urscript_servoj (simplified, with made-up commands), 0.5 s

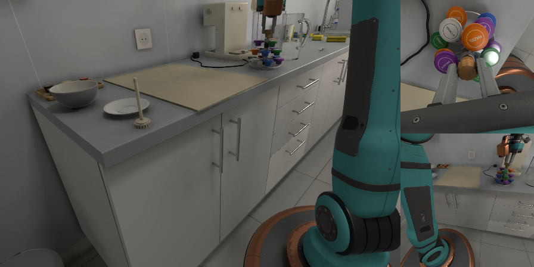R joints 47 9 84 0 86 -166, 533 -510 1003, -1 0 -100, -88 -48 1, 28. Camera 109 511 1085, 55 -69 -47, -79 -61 -3
servoj([0.8224, 0.1642, 1.4686, -0.0040, 1.5092, -2.8968])
rq_move(189)

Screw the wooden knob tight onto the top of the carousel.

servoj([0.8250, 0.1621, 1.4724, 0.0019, 1.5030, -1.7756])
rq_move(198)
